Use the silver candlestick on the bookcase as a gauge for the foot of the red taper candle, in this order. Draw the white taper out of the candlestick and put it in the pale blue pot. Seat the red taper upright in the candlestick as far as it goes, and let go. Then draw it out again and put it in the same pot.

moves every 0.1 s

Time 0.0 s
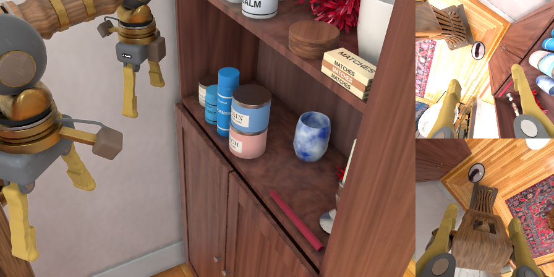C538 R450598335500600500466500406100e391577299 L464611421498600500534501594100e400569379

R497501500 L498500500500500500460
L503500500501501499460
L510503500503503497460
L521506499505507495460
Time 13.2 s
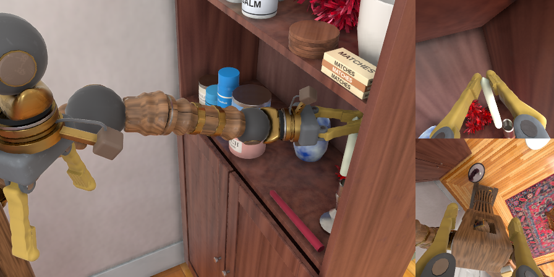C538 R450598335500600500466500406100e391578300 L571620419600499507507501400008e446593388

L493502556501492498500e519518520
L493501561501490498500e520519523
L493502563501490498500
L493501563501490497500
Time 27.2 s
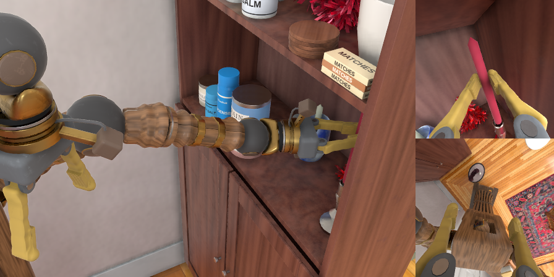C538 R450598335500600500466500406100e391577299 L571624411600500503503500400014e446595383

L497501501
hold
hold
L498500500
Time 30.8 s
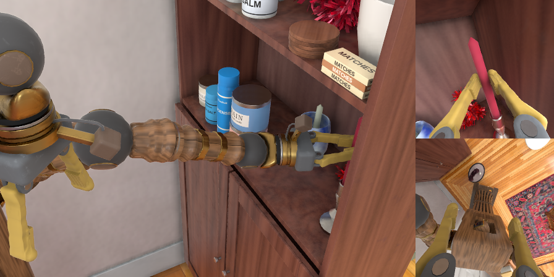C538 R450598335500600500466500406100e391577299 L571632411600498503503500400014e449601381

hold
hold
hold
hold
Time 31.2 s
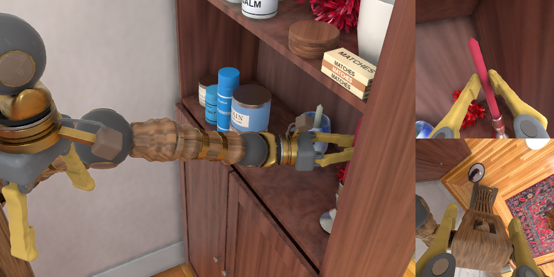C538 R450598335500600500466500406100e391577299 L571632411600499503503500400014e449600381

L498500501500500500500
hold
hold
hold
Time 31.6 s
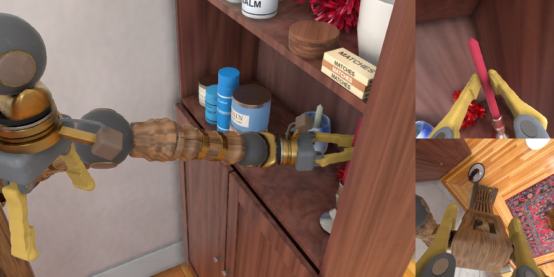C538 R450598335500600500466500406100e391577299 L571632411600498503503500400014e449600381

L498500500500500500532
hold
L498499500
hold
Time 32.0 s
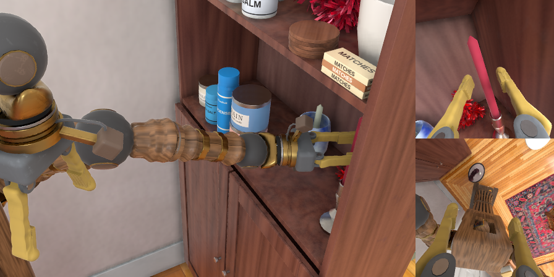C538 R450598335500600500466500406100e391577299 L571632411600499503503500400047e449600381

hold
L496497501
L492496501500500501500
L487493501
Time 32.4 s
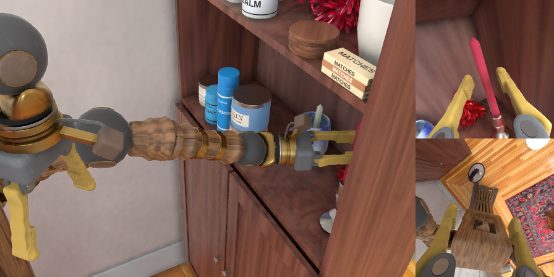C538 R450598335500600500466500406100e391577299 L570631411600499503503500400047e449600381

L483490500500499501500
L484490500
L488492500
L493495500
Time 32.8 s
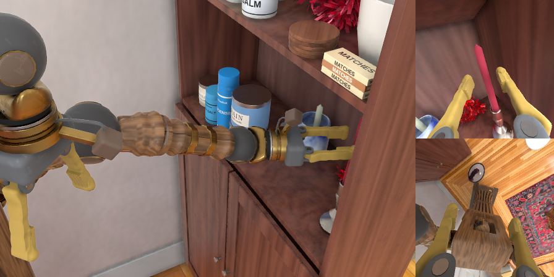C538 R450598335500600500466500406100e391577299 L565629411600500504504500400047e445596379

L495497501
hold
hold
hold
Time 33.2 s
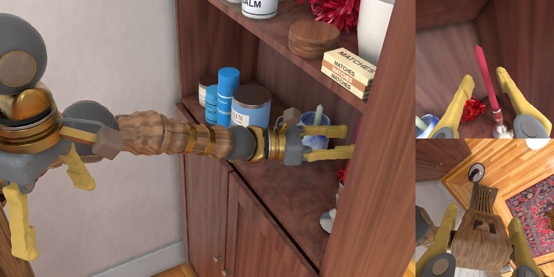C538 R450598335500600500466500406100e391577299 L564628411600500504504500400047e444595379

L499499500
L505498500
L512498500
L516498501
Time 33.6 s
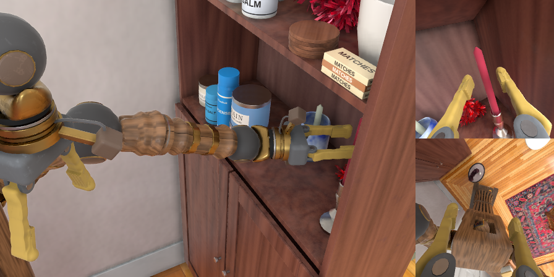C538 R450598335500600500466500406100e391577299 L568628411600500504504500400047e445596380

L514498501
L508498501
L502498501
hold
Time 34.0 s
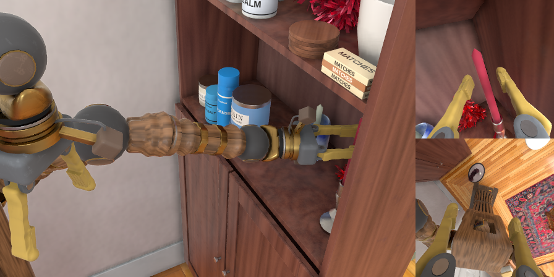C538 R450598335500600500466500406100e391577299 L571628411600500504504500400047e448598381

hold
L498499501500500500460
L498499501500500500460
L498499500500500500460
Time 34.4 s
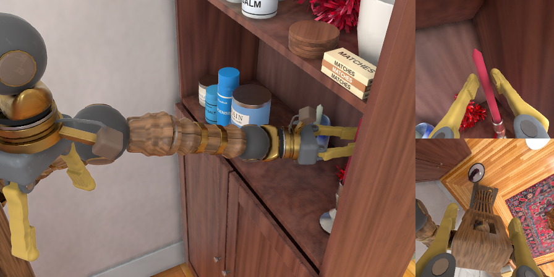C538 R450598335500600500466500406100e391577299 L571628411600500504504500400016e448598382

L498499500500500500474
hold
hold
hold
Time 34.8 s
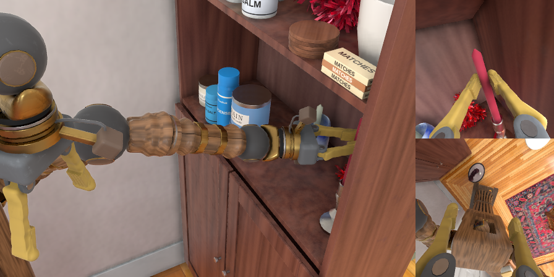C538 R450598335500600500466500406100e391577299 L571628411600500504504500400013e448598381

hold
L498496501503500500500
L498494501504500500500
L498493501499500500500
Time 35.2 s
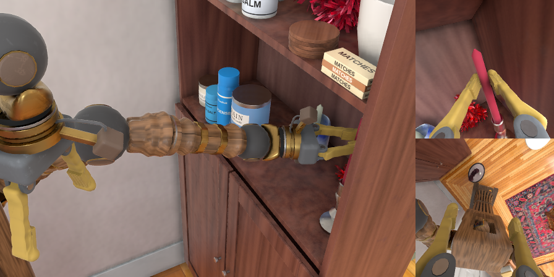C538 R450598335500600500466500406100e391577299 L572627411600501504504503400013e448598381

L497493501493500499500
L497495501498500499500
L498496500505501500500
L498496499502500500500
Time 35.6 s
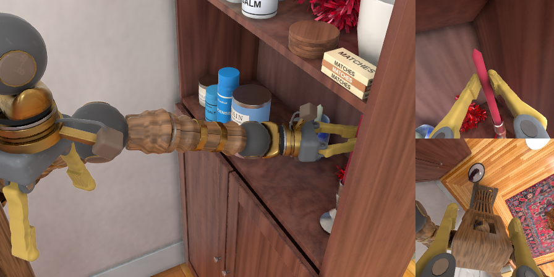C538 R450598335500600500466500406100e391577299 L571626411600500504504501400013e447597382

L498496501495500500500
L497495501498500500500
L497495500505500500500e510512504
L497495500505500500500e510513503
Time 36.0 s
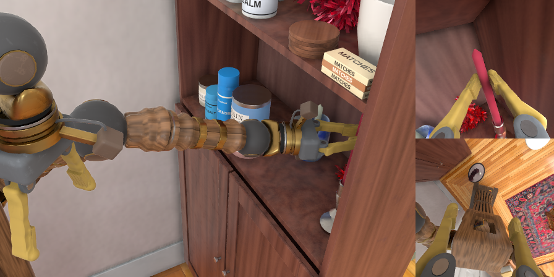C538 R450598335500600500466500406100e391577299 L571625411600500504504502400013e447597382

L498496501500500500500e510512505
L498497502497500500500e511512506
hold
hold
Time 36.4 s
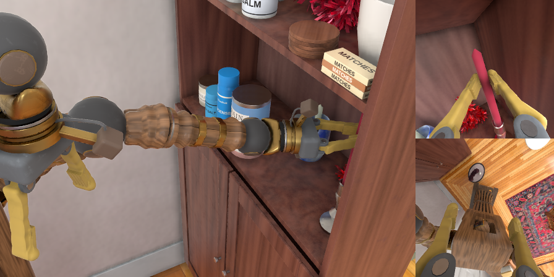C538 R450598335500600500466500406100e391578300 L571624411600501504504500400013e447596383

hold
L497496500496500499500
L497495500495500499500
L497494500501500500500
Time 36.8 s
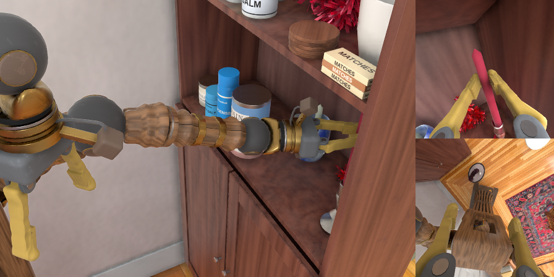C538 R450598335500600500466500406100e391578300 L571623411600500504504497400013e446595383

L498494500507500500500
L498495500503500500500
L498496502495500500500
L497496502498500500500
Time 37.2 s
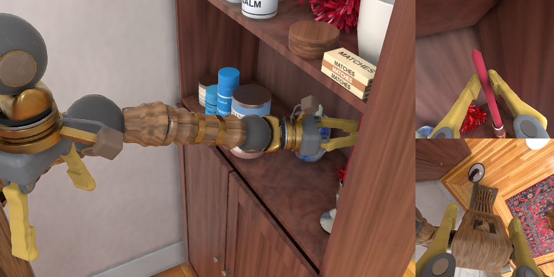C538 R450598335500600500466500406100e391578300 L571622411600501504504498400013e446595383

L497495501505500500500
L497495499502500500500
L498496500495500499500
L498496501495500499500
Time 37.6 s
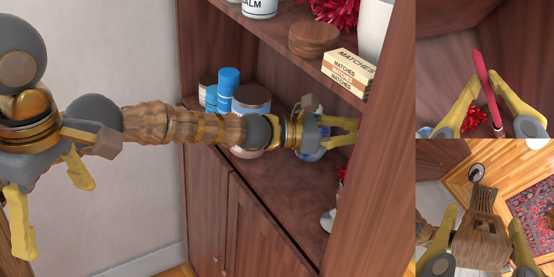C538 R450598335500600500466500406100e391578300 L571621411600500504504498400013e446595383

L498496502500500500500
L497495500503500500500
L497494500
L497495501501500500500
